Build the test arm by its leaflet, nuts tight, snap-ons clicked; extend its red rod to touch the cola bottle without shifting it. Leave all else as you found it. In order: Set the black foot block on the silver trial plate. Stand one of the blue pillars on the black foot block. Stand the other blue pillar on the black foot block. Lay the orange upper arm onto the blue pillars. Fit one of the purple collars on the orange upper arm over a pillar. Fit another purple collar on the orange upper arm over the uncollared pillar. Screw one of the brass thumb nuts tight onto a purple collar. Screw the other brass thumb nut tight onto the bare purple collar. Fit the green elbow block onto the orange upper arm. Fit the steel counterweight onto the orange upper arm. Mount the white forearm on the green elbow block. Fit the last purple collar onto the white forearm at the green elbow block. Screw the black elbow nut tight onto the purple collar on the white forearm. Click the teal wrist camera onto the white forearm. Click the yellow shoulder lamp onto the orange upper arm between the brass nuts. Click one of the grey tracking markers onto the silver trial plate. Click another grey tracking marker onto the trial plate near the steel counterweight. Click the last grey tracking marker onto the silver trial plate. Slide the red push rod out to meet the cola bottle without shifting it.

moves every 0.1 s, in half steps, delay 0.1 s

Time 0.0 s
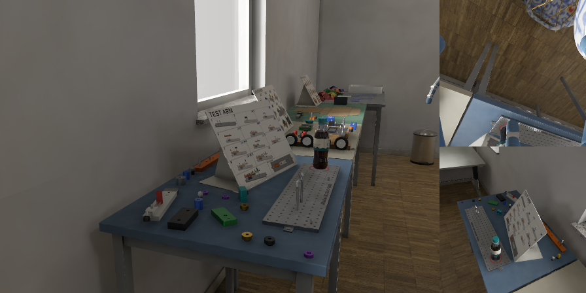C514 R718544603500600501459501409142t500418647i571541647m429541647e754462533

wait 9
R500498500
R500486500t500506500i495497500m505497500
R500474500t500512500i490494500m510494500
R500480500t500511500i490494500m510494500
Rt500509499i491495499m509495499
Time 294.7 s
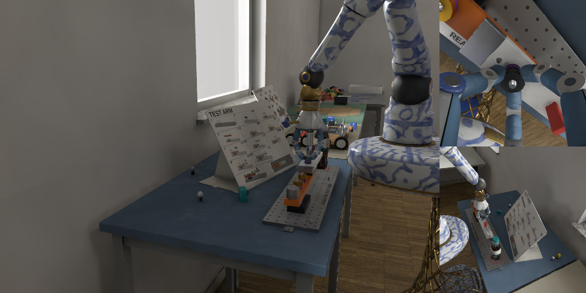C514 R570580535500600499518501598019t500483646i515508646m485510646e613455506

R500498500500560500500
R500498500500558500500e500514468
R500498500500558500500m529475474
R500498500500560500500
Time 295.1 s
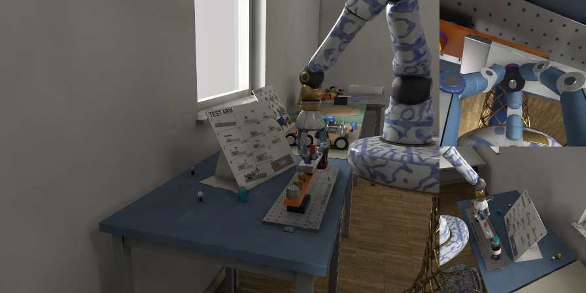C514 R570580535500600499560501580019t500483646i516507646m486511646e612457501

R500498500500560500500i465483472m527473474
R498498501500560500500
R499498503500558500500i464485473m525471475
R499498503500544500500
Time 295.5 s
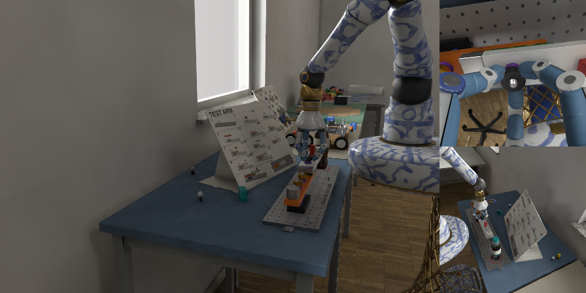C514 R570580535500600498589501546019t500483646i517505646m487512645e612460495

R499498504502528499500t501528483i461487472m526475476
R499498504500522500500t501527483m528484478
R501500502500500500500
R501500502
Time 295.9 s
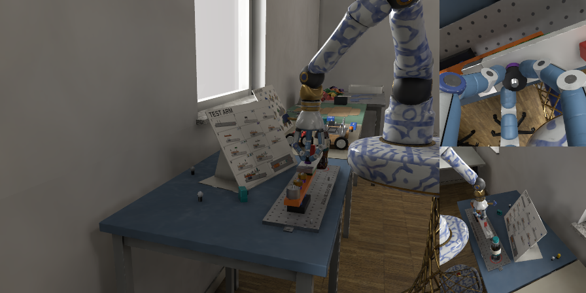C514 R570580535500600499596500528018t500484646i519505646m484503645e612462492

R501500502500496500500t501527483m529485478
hold
hold
R501498502500494500500t501524485i465484474m527487481
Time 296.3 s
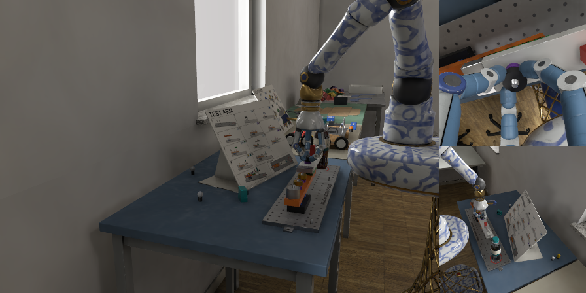C514 R570580535500600499595500532018t500484646i518506647m484503645e612462493

R501498502500490500500t500512494i482493491m513494493
Rt500499500i500499500m500500501
R499494503500496500500t500499500i501500500m499501500
R488478502500488500500t500498500i501500500m499501500
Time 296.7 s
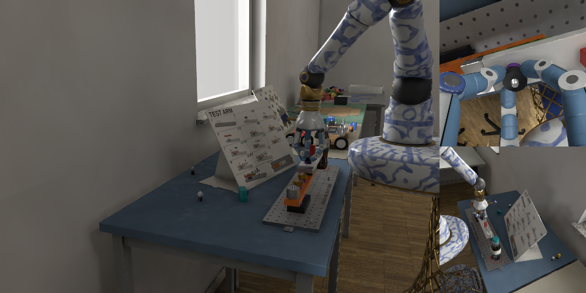C514 R570579535500600499593500537022t500482646i520507647m482504646e612461493

R470462499500474500500t500498500i501501500m499501499
R432472491500446500500t500496500i503502500m499501499
R397496484500420500500t500490500i507506499m493507500
R387526473500412500500t500488500i507507499m491509501e426542506
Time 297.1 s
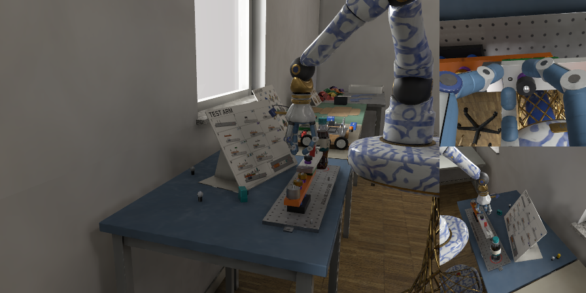C514 R556575533500600499572500570029t500478646i523509647m480506645e608462496

R390550463500412500500i505507500m493509502
R392562463500416500500t500495501m496506501
R393562471499420503500
R403552480497430503500
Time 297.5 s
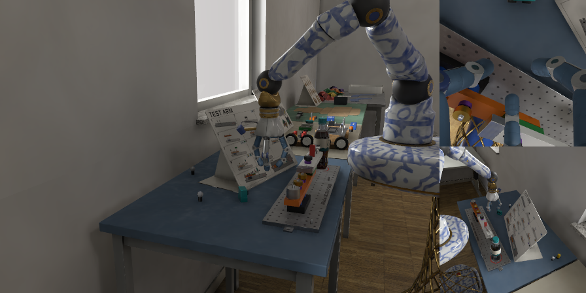C514 R535585527502600500524499597046t500468646i527515647m473515647e595472496

R420540487497444503500
R442530492499460503500
R463520496499474503500
R482510498499486503500
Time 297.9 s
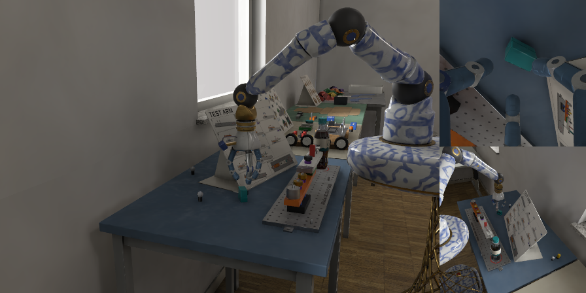C514 R519593524501600500486500599047t500468647i527516647m473516647e582484500

hold
hold
R500500500
R500504500
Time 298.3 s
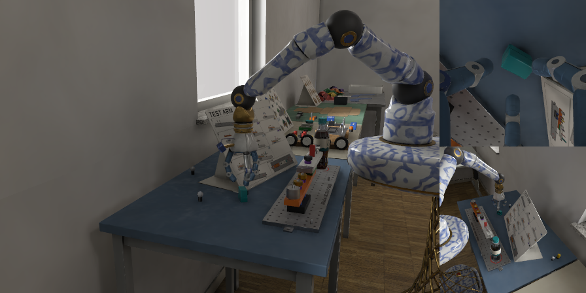C514 R518593524500600499482501598047t500468647i527516647m473516647e581486501

R497528499498504501500e492520494
R497550499498506501500
R497554499
R500546500
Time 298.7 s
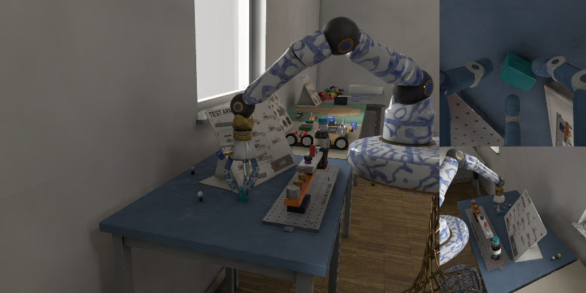C514 R517602523501600499485501599047t500468647i527516647m473516647e578491500

R500534500
R500522500
R500510500
R500502500
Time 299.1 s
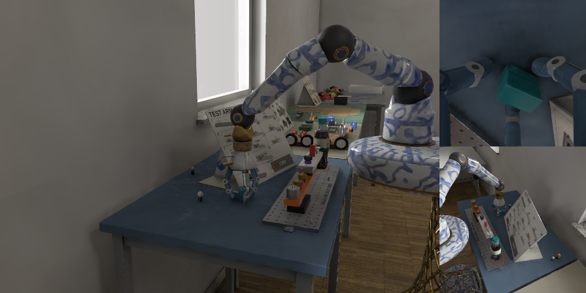C514 R517608523500600498485502599047t500468647i527516647m473516647e576494501

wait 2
Rt500506500i495497500m504498500
hold
Rt500506500i495497500m504498500
Rt500506500i495497500m504497500
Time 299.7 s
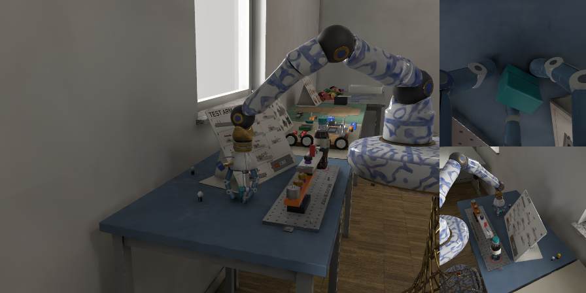C514 R517608523500600498485502599040t500472647i524514647m475515647e576495501

Rt500506500i495497500m504497500
Rt500506500i495497500m504498500
Rt500506500i495497500m504498500
Rt500506500i495497500m504498500
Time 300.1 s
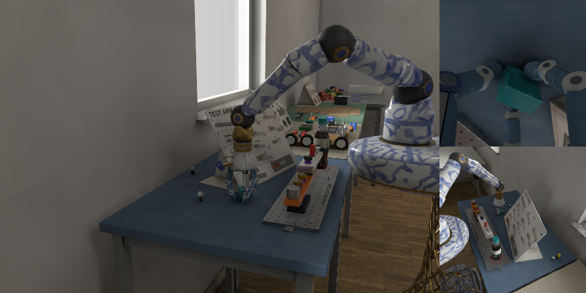C514 R517608523500600498485502599028t500479647i519511647m479512647e576495501

Rt500506500i495497500m504497500
Rt500503498i496498497m504498498
Rt500507496i490494494m510494495
Rt500511493i484491490m516491491
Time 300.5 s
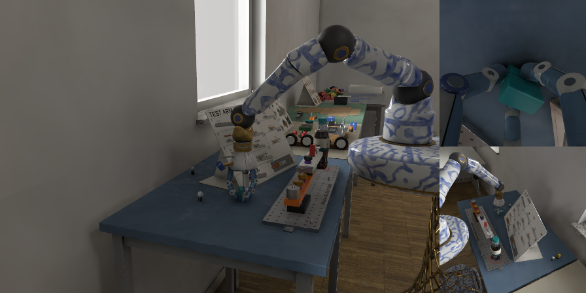C514 R517608523500600498485502599021t500484647i516509647m481511647e576495501

Rt500512494i483491491m517491491
hold
hold
R511478507501494502500
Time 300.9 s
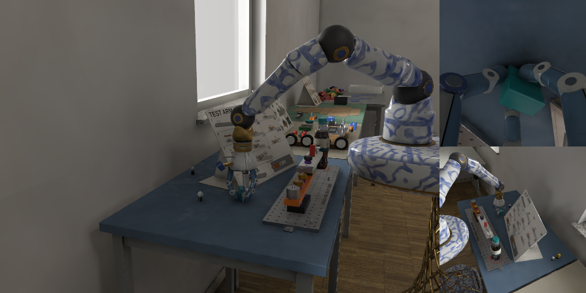C514 R517608523500600498485502599019t500485646i515508646m482510646e576495501

R526454514501488502500t500510495
R552440529500474500500
R572436543502462499500
R585434552502456499500
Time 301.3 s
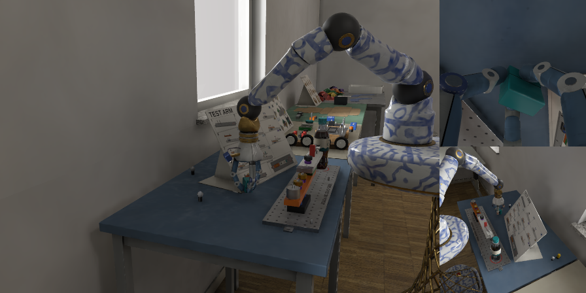C514 R523600527499600499474501597019t500485646i515508646m482510646e581485503

R589432552501454497500
R589432552501454497500
R588432555501456497500e570428538
R589436558503460497500e574434538
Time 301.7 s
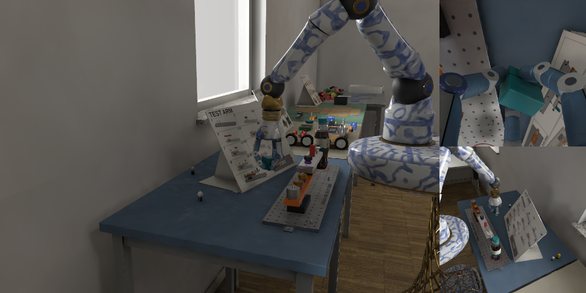C514 R544583540497600499440499580019t500485646i515508646m482510646e598461514

R590442560503464497500e577440546
R592448566501474497500e576448550
R593458570501482497500i483493491m517493491
R596472571503478497500
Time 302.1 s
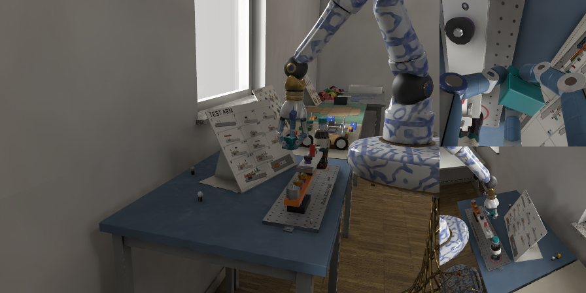C514 R564571553497600500423498563019t500485646i515508646m482510646e616448525

R595486569503470497500
R583498558503466497500
R567508543503466497500
R540518525501476497500
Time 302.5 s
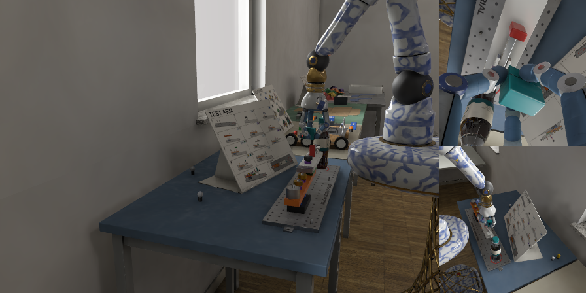C514 R581568566497600501412497547019t500485645i515508646m483510646e626444534

R519522513501488497500
R506514506
R503504501
R500500500
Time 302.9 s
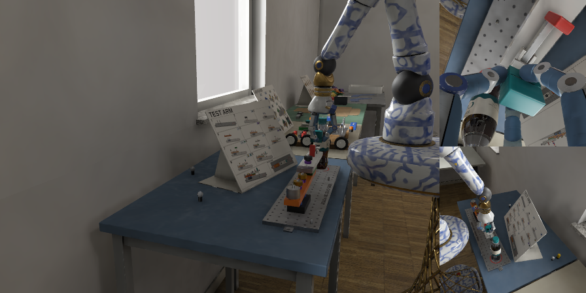C514 R587572569498600501407498536019t500485645i515508646m483510646e625445535

hold
hold
hold
R500500500502500499500
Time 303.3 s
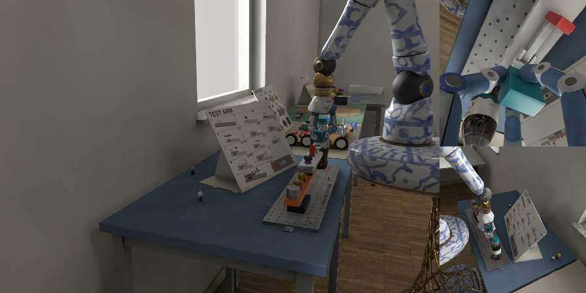C514 R587572569498600501407498536019t500485645i515508646m483510646e624445535

R498504501
R496506501503500501500
R498506501
R500506500
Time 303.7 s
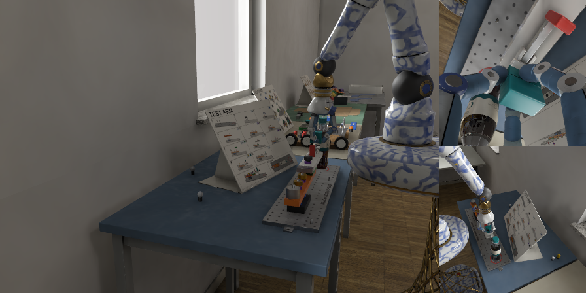C514 R586573570498600503407497536019t500485645i515508646m483510646e623445535

R500506500
R500508500
R502508499t500509496i482494491m518494491
R500508500
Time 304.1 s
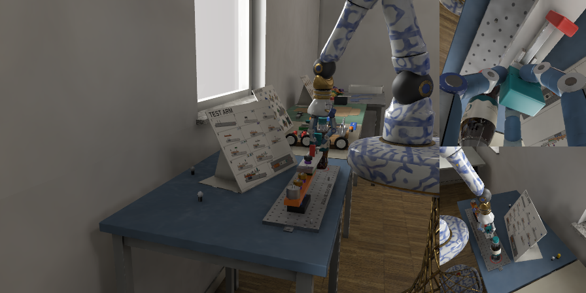C514 R586574570498600503407497536019t500485645i515508646m483510646e621446535

R500510500
R500508500
R500506500
R500504500
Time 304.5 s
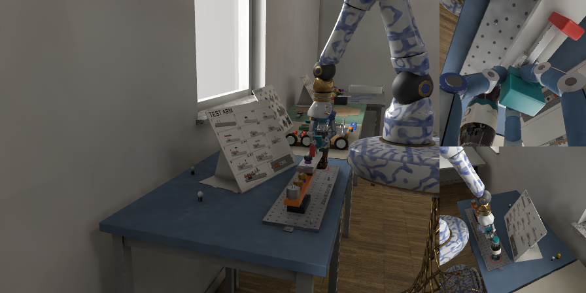C514 R586577569498600503407497536019t500485646i515509646m483510646e619446535

R500500500
hold
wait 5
Rt500512494i478492488m522491488
R500502500t500513494i477491487m523491487
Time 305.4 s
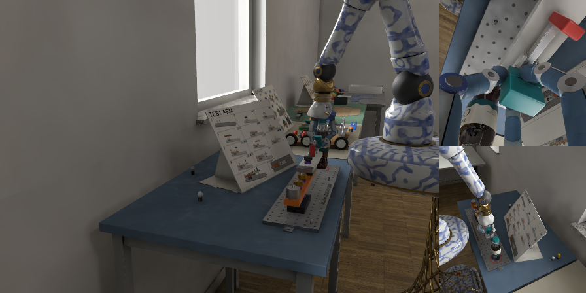C514 R587577569497600503407497536019t500486645i515509646m483510646e619446535

R500504500
R500506500
R500508500
R500508500
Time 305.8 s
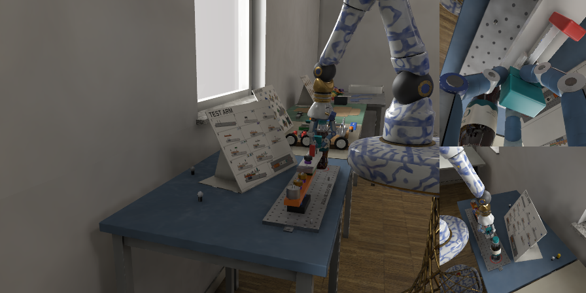C514 R587577569497600503407496536018t500486645i515509646m483510645e619447535

R500510500
R500512500
R500512500
R499514498t500514492i480488488m520488489
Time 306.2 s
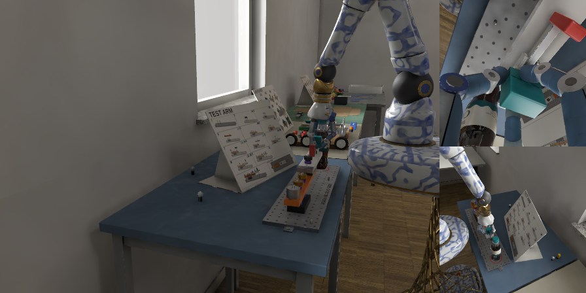C514 R586577570497600503407496536018t500486645i515509646m483510645e618447535

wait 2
R500512500
hold
Rt500513494i481490490m519490490
R500506500t500506497i491495496m510495496
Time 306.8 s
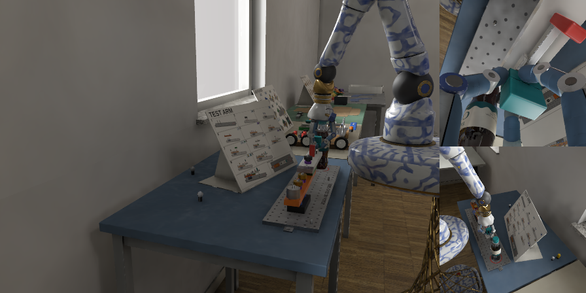C514 R586578569497600503407496536017t500487645i514508645m482509645e618447535

R500498500t500499500i499500500m501500500
R500496500i501500500m499500500
R500496500t500499500i501501500m499501500
R501480502t500498499i501501499m499501499
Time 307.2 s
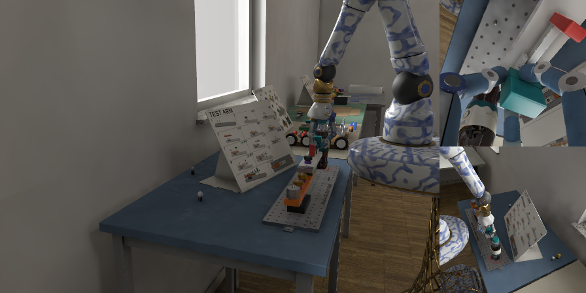C514 R587577569497600503407497536021t500485645i516508646m480509646e619447535

R500454506t500497499i502502499m498502499
R487438506500494500500t500496500i502502499m497502500
R464434506499484498500t500498500m498501500
R446452533501480496500m500499500
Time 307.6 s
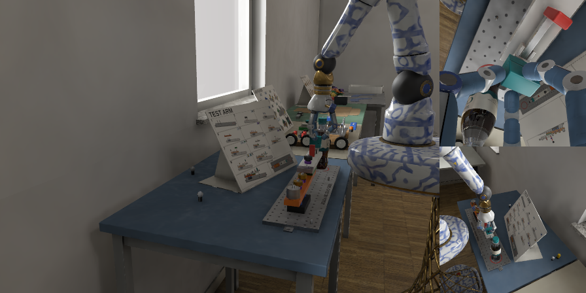C514 R586569570497600503406496535026t500481644i519510645m479511645e628444536

R440478577499484498500t500497501i501501501m501500501
R445500599499488498500t500495502i502501502
R461508596500492500500i502502502m501501501
R474508574t500497501
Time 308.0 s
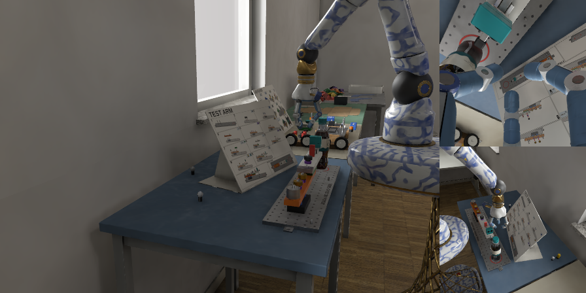C514 R573563587500600502403499522030t500478646i520511646m479511646e612449538

R484506552501498502500i501501500m500501500
R489504529t500499500
hold
hold
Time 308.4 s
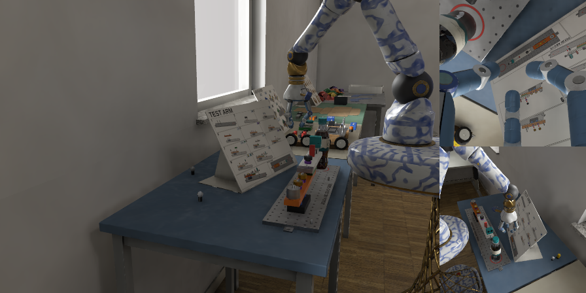C514 R570564596499600501402499521033t500476646i521513647m479512646e607452542

hold
B503498500
B512492500
B521484500
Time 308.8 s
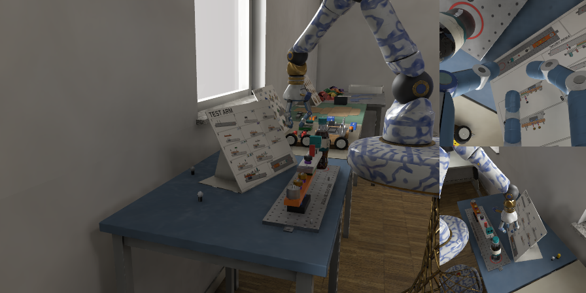C514 R569563597498600502402498521033t500475646i522513646m479512646e606452544

B528479501
B531478501
B528480500
R500500500 B521485500
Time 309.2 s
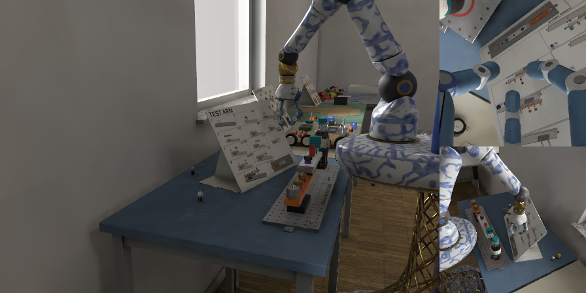C514 R562564609499600502402498521033t500475646i522513646m479512646e599452554

B511492500
hold
hold
hold
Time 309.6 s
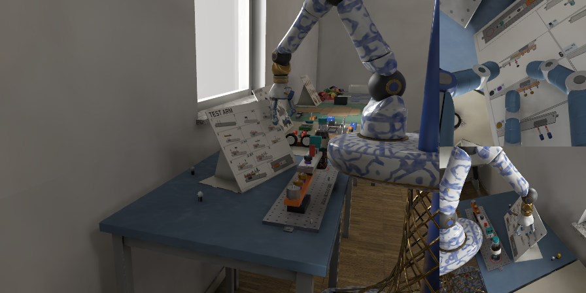C514 R558564614499600502402498521033t500475646i522513646m479512646e596452560

hold
hold
R490476508500498500500
R479450520499496498500
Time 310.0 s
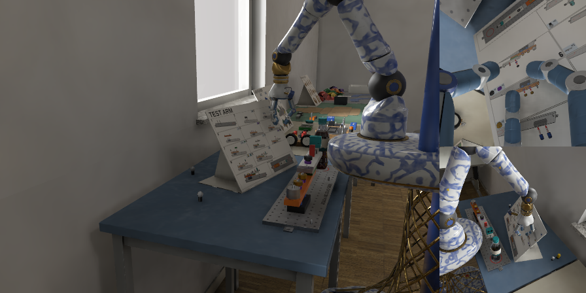C514 R558564615499600502402498521033t500475646i522513646m479512646e596452560

R471428527497494499500
R462414536497494499500
R453412549499492498500
R447422562499490498500
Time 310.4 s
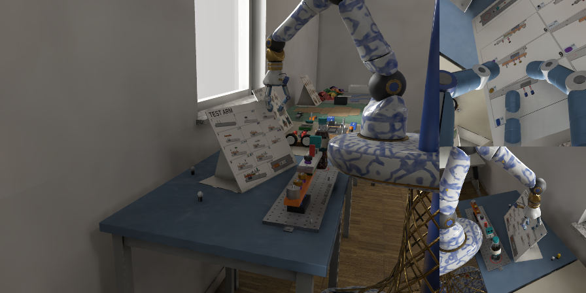C514 R551546622500600501401499516033t500475646i522513646m479512646e595452562

R443456580497490499500
R441492594497488499500
R446530596497488499500e431576576
R452560588500488500500e441582575
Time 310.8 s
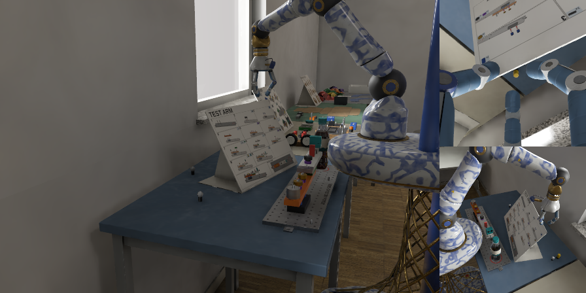C514 R540538637501600500400501509033t500475646i522513646m479512646e586461572

R458582577501488502500e456580570
R468594568501488504500e467578564
R472602556501488504500
R476608548501488504500
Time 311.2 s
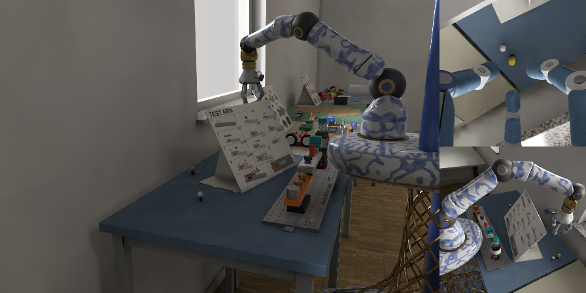C514 R531557656502600499400502499033t500475646i522513646m479512646e573484591

R477612546501488504500
R481610542501488504500
R482594535503490503500
R486576528503492503500
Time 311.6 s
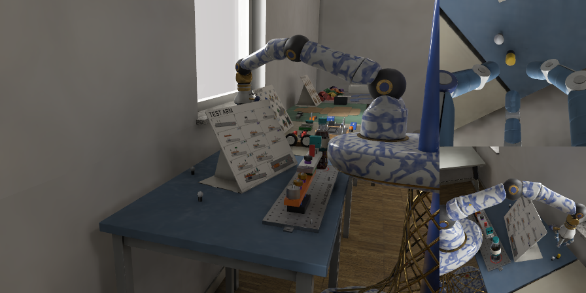C514 R526577665501600499400501491033t500475646i522513646m479512646e571498600

R490556520
R494540515501498502500
R496520508501498502500
hold
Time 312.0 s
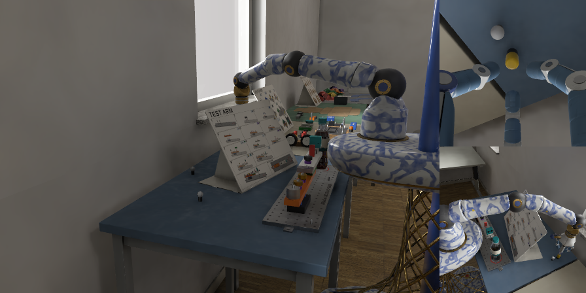C514 R524590670500600500401500488033t500475646i522513646m479512646e571510606

hold
hold
R501524502
R501546504
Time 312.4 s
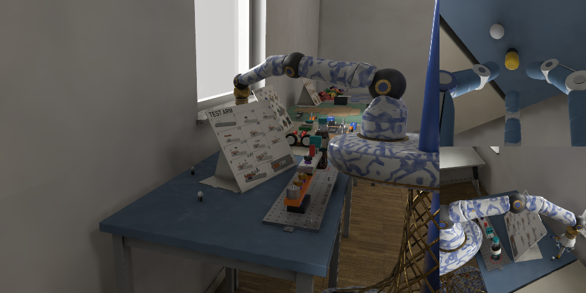C514 R524591670499600500401499487033t500475646i522513646m479512646e571510606

R499548504
R498538501
R500528500
R500520500
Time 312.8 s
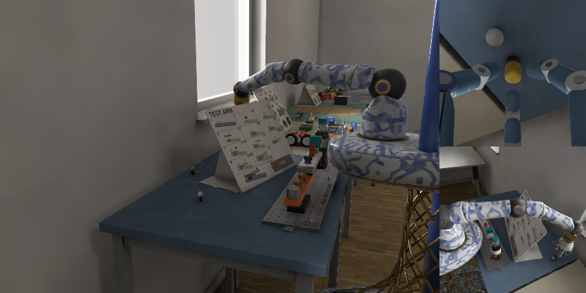C514 R524601670499600500401499487033t500475646i522513646m479512646e571518608

R500510500
hold
hold
Rt500504500i496497500m504498500
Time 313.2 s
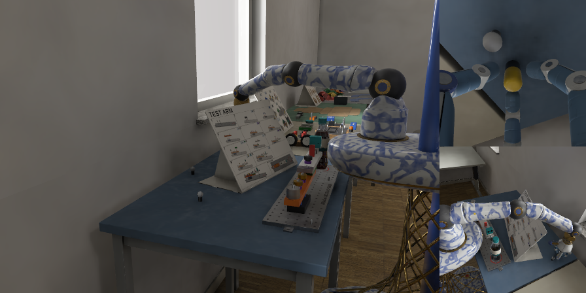C514 R524603671499600500401499487033t500475646i522513646m479512646e571518608

hold
Rt500504500
Rt500504500i496498500m504498500
Rt500504500i496498500m504498500
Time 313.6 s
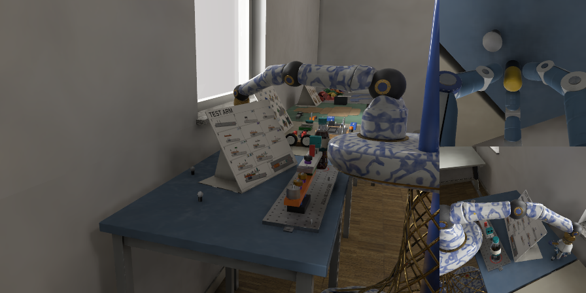C514 R524603671499600500401499487025t500480646i518510647m482510646e571518608

Rt500504500i496498500m504498500
Rt500504500i496498500m504498500
Rt500504500i495498500m504497500
Rt500502499i496498498m503498498
Rt500506496i490494494m509494494
